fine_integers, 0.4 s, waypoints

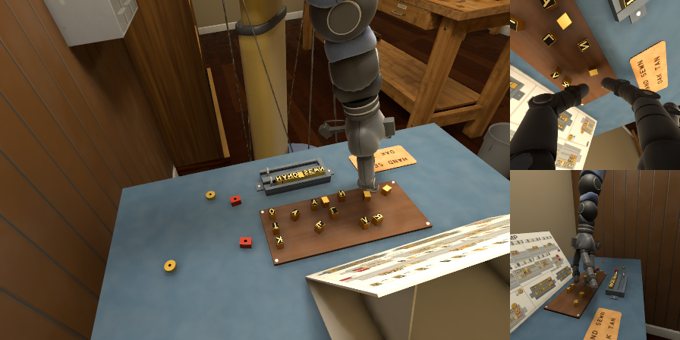R 389 -698 86, 28 10 -95, 2 99 11, 72, tips 0 -21 177, 15 20 178, -15 125 156. Base. Camera 353 -1179 528, -34 65 -68, 92 38 -10
38891,-69784,8578,467,28529,1592,7184,0,-2149,17666,1517,2040,17792,-1517,12530,15647,0,0,0

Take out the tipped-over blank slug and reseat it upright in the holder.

39367,-69708,8551,461,31046,264,7183,0,-2152,17661,1517,2027,17795,-1517,12661,15548,2,2,-2
